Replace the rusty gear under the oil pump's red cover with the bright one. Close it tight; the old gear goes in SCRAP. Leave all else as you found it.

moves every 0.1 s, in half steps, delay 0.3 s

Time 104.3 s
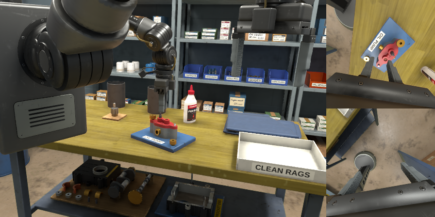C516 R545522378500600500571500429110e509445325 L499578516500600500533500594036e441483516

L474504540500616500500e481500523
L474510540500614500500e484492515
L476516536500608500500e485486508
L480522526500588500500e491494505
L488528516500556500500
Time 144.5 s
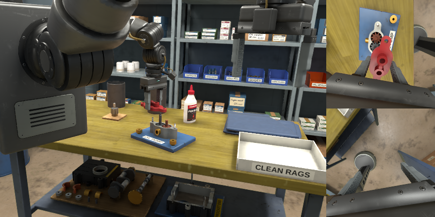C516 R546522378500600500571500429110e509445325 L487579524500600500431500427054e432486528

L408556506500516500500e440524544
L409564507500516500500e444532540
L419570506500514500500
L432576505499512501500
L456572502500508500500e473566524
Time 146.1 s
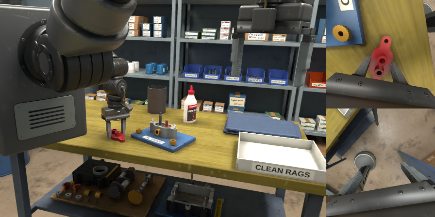C516 R545522378500600500571500429110e509446325 L450613527500600500418500443054e407506549

hold
L500498500
L500486500
L500470500
L500448500
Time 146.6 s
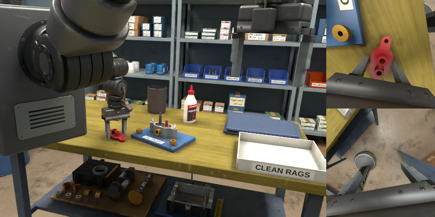C516 R545522378500600500571500429110e509446325 L450613527500600500418500443062e407507549

L504432499
L521426497500496500500
L546430494500492500500
L571438492500488500500e548456470
L587446491500486500500
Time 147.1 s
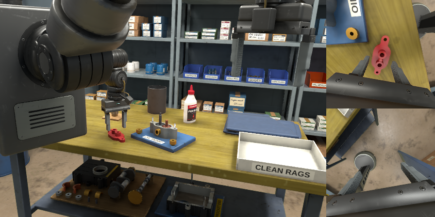C516 R545522378500600500571500429110e509446325 L451600527500600500418500443062e405498549

L597454490500486500500
L600460488500484500500
L600462488500484500500
L600468488500484500500
L604474489500484500500
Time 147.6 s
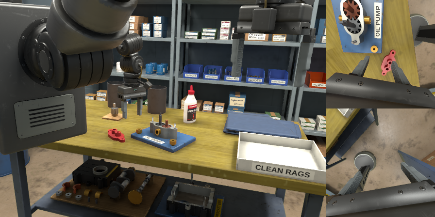C516 R545522378500600500571500429110e509445325 L470588524500600500424500434062e416491542

L601482489500486500500
L588492490501486499500
L575502491501488499500
L545514496501492499500
L521520500
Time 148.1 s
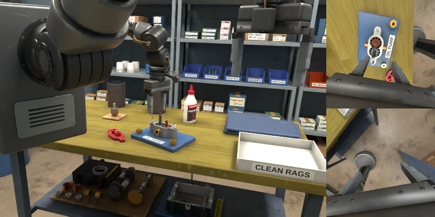C516 R545522378500600500571500429110e509445325 L495581521500600499434499425062e435491527

L504514502
hold
L499502501
hold
hold
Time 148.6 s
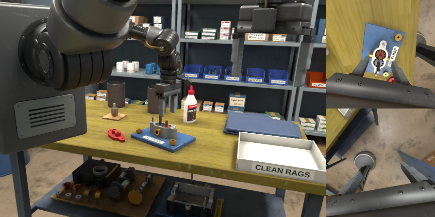C516 R545522378500600500571500429110e509445325 L504584520500600500438500422062e444496517

hold
hold
hold
hold
L499512501500500500463
L499528501
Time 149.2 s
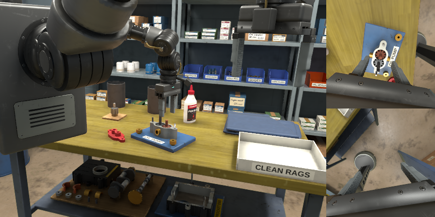C516 R545522378500600500571500429110e509445325 L504584520500600500438500422062e444496517

L497546500e506528500
L500554500e509528495
L500546500e506524497
L500528500e503520500
L499512501500498500500
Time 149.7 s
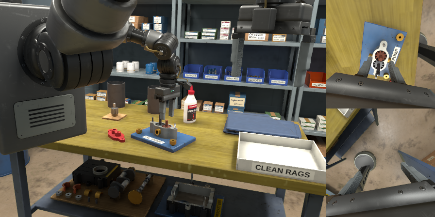C516 R545522378500600500571500429110e509445325 L504590520500600500438500422032e445500517

hold
hold
hold
L500498500500500500475
hold
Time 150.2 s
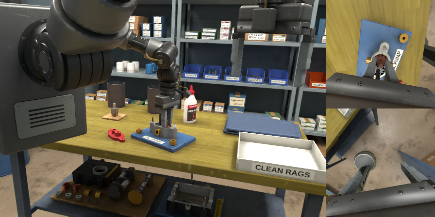C516 R545522378500600500571500429110e509445325 L504596520500600500438500421025e446503517

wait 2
L500500500
hold
L500492500
L500480500
L500452500
L500422500
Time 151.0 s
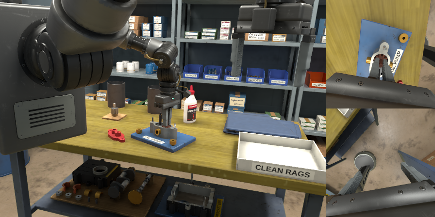C516 R545522378500600500571500429110e509445325 L504596520500600500438500421010e446503517

L501402499
L501392499
L490410501
L476446506
L453476513e456466540
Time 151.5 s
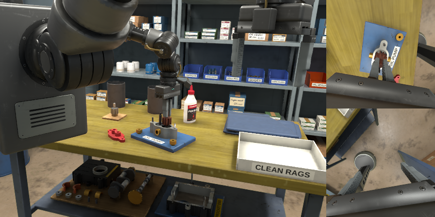C516 R545522378500600500571500429110e509445325 L504581520500600500438500421010e444492516

L425488522
L401494528
L390500527
L387506527
L387510527e404494563
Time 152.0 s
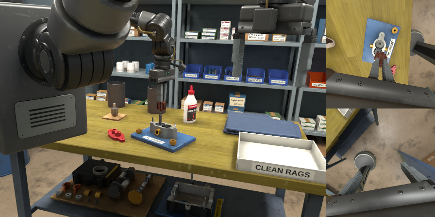C516 R546522378500600500571501429110e509445325 L495570523500600500438500421010e435484524

L388512529e404496555
L390512527e401498549
L388514529e400504545
L387516527e398508539
L388516529e399510532
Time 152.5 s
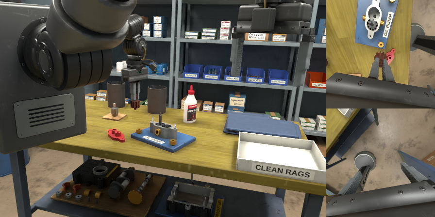C516 R545522378500600500571500429110e509445325 L465572531500600500438500421010e406482544

L388518529e395512528
L390518527
L390520527
L390522527
L390524527
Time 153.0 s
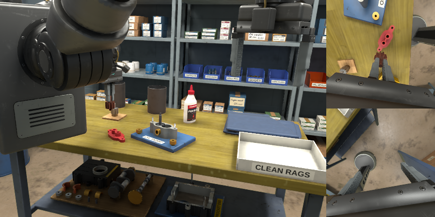C516 R545522378500600500571500429110e509445325 L440576537500600500438500421010e385484552

L390526527
L393528528e389530491
L393532528e390534484
L394536526e395538477
L405540524
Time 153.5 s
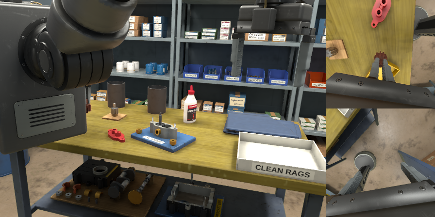C516 R545522378500600500571500429110e509445325 L412582545500600500438500421010e356491554

L423546519
L450550513
L476550506
L496542501
L503528500e504518504
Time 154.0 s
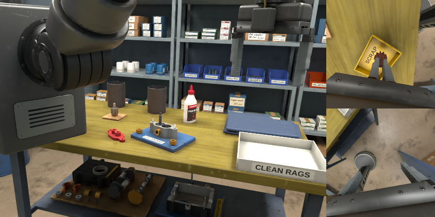C516 R545522378500600500571500429110e509445325 L387592551500600499438500421010e332501549

L503514500e501518501
Le497506500
hold
hold
hold
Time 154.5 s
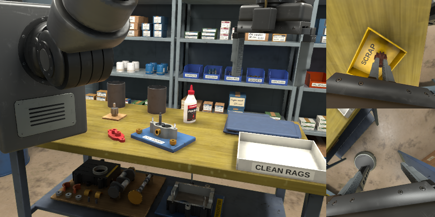C516 R546522378500600500571500429110e509445325 L384601552499600500438499421010e330506549

L500502500500500500515
hold
hold
hold
L500498500
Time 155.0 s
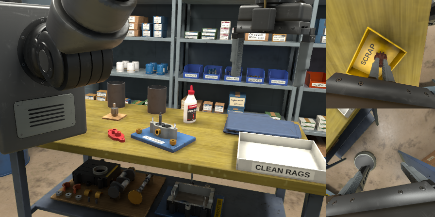C516 R545522378500600500571500429110e509445325 L384601552500600500438500421010e330506549

L500484500
L501466499
L501446499
L506436503
L522446518
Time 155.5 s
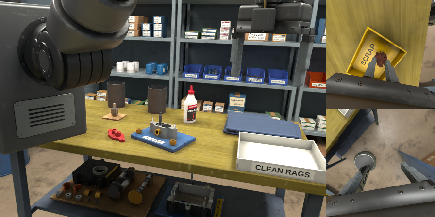C516 R545522378500600500571500429110e509445325 L384600552500600500438500421025e329506549

L544462536
L568478554
L585488566e591470528
L593494572e603476527
L591496574e607478522
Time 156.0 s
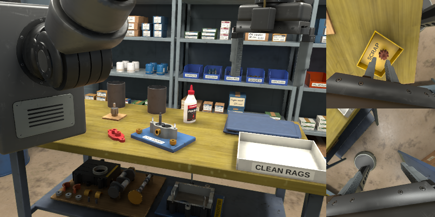C516 R545522377500600500571500429110e509445325 L388588555500600500438500421025e332501550

L591498574
L590502572
L591504574
L590506572
L583506568
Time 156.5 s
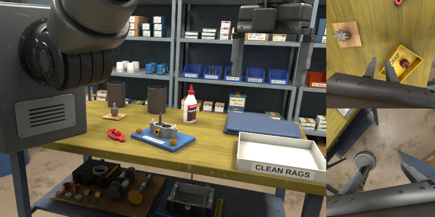C516 R545522378500600500571500429110e509445325 L411586573500600499438499421025e357496556

L574506557
L553504544
L534502528
L513502515
hold
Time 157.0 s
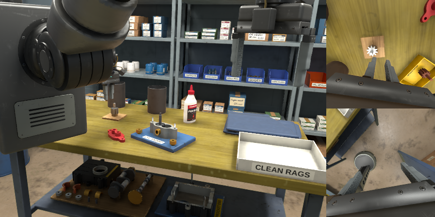C516 R545522378500600500571500429110e509445325 L432587590500600499438499421025e386498555

hold
hold
hold
hold
hold
